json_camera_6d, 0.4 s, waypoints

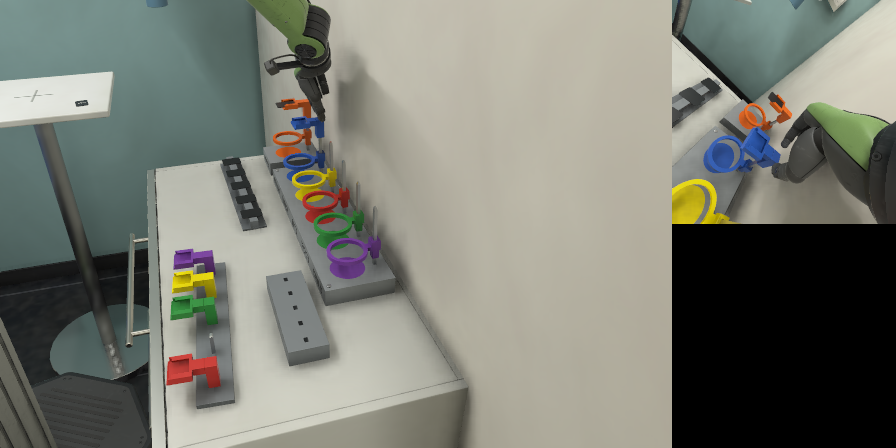R -37 -233 1146, 26 75 61, -26 -56 79, 16, tips 15 25 124, 15 69 126, 7 44 74, -10 40 66. Base. Camera 602, 0 -84 -54
{"arm": {"position": [-0.037, -0.233, 1.146], "rotation": [-0.930, 0.365, -0.055, -0.264, -0.555, 0.789], "gripper": 0.016, "thumb": [0.015, 0.025, 0.124], "index": [0.015, 0.069, 0.126], "middle": [0.007, 0.044, 0.074], "ring": [-0.010, 0.040, 0.066]}, "base": [0.000, 0.000, 0.000]}

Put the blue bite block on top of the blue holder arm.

{"arm": {"position": [-0.036, -0.233, 1.146], "rotation": [-0.929, 0.365, -0.055, -0.264, -0.555, 0.789], "gripper": 0.004, "thumb": [0.015, 0.035, 0.124], "index": [0.015, 0.058, 0.126], "middle": [0.007, 0.043, 0.073], "ring": [-0.010, 0.040, 0.065]}, "base": [0.000, 0.000, 0.000]}
